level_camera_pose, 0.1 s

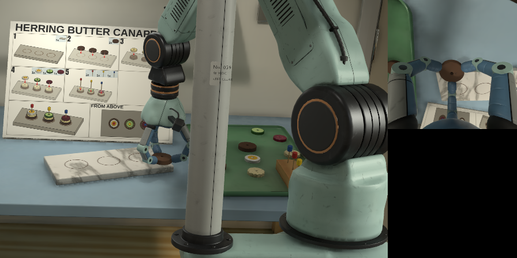R -34 557 1310, 1 100 0, -99 1 14, 39, tips 0 -30 133, 23 12 132, -23 13 132. Base. Camera 604, 2 34 94, 100 -7 0
R492639578501600500401501514039t500500500i500500500m500500500 B500500500

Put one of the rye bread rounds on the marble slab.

R478639579500600500401500514024t500502499i493497497m506498498
